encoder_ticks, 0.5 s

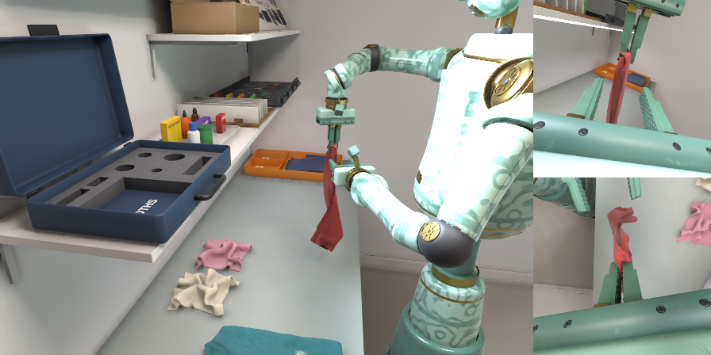R joints 94 40 -100 114 119 -97 -8, 387 -150 1246, 0 1 -100, 93 38 0, 5. L joints 27 32 -69 110 -151 0 -172, 357 -69 1216, 37 -93 0, -93 -37 1, 51. Torso joints 605. Base. Camera 348 1017 1606, 20 -90 -38, -98 -22 0
3113,2498,909,3346,3399,939,1957,5,2355,2414,1258,3305,326,2047,88,51,605,0,0,2048

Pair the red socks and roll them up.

3118,2447,905,3355,3397,947,2012,4,2355,2413,1259,3305,326,2047,87,51,605,0,0,2048
